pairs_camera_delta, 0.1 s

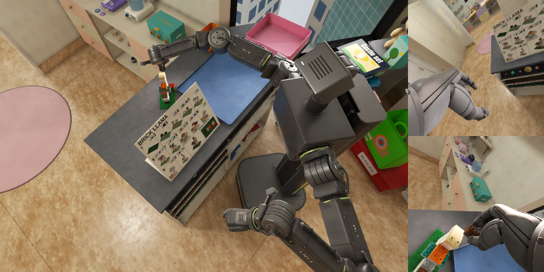R -224 -369 1256, 6 46 89, -8 -88 46, 10, tips 12 26 104, 20 49 105, 5 49 105, -9 34 48, -18 34 44. L 102 265 753, 6 44 89, 99 7 -10, 30, tips 13 -10 104, 12 -69 105, 5 -37 63, -8 -34 55, -17 -32 50. Base. Camera 1157, -6 -45 -89

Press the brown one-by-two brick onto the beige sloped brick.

R: position x=-15 y=+20 z=+5 rotation rx=+0.0 ry=+0.0 rz=+0.4 grip=-10 thumb thumb_x=+3 thumb_y=+20 thumb_z=-7 index index_x=-2 index_y=-10 index_z=-3 middle middle_x=+0 middle_y=-9 middle_z=-5 ring ring_x=+0 ring_y=+0 ring_z=+1 little little_x=+0 little_y=+0 little_z=+0 | L: position x=+0 y=+0 z=+0 rotation rx=+0.1 ry=+0.0 rz=+0.0 grip=+1 thumb thumb_x=-1 thumb_y=+0 thumb_z=+1 index index_x=+0 index_y=+0 index_z=+0 middle middle_x=+0 middle_y=+0 middle_z=+0 ring ring_x=+0 ring_y=+0 ring_z=-1 little little_x=+0 little_y=+0 little_z=+0 | base forward=+0 left=+0 turn_left=+0.0
